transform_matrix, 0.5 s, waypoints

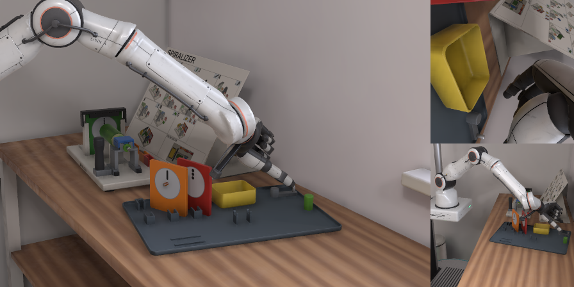R 852 -110 887, 77 -1 -64, 1 100 -1, 79, tips 21 -2 178, 21 137 179, 9 61 104, -14 57 92, -30 55 83. Base. Camera 9 -1522 1450, 42 86 -29, 90 -43 2
matrix: -0.644 0.015 0.765 0.852 0.005 1.000 -0.015 -0.110 -0.765 -0.005 -0.644 0.887; gripper: 0.079; thumb: 0.021 -0.002 0.178; index: 0.021 0.137 0.179; middle: 0.009 0.061 0.104; ring: -0.014 0.057 0.092; little: -0.030 0.055 0.083
base: 0.000 0.000 0.000

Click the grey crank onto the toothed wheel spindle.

matrix: -0.644 0.014 0.765 0.851 0.005 1.000 -0.014 -0.110 -0.765 -0.005 -0.644 0.888; gripper: 0.077; thumb: 0.022 0.002 0.177; index: 0.022 0.135 0.179; middle: 0.009 0.062 0.104; ring: -0.014 0.057 0.093; little: -0.030 0.055 0.084
